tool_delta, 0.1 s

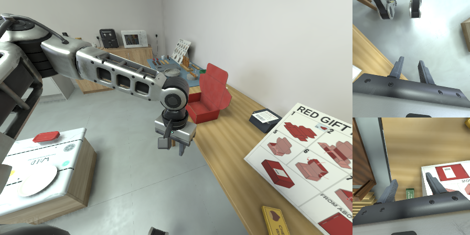R 517 366 -125, 4 100 3, -55 0 83, 75. L -3 338 237, 0 100 0, -88 0 48, 38. Base. Camera 1259, 0 64 76, 100 0 0

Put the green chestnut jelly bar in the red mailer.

R481447507501501512500 L500500500500500500500 B500500500
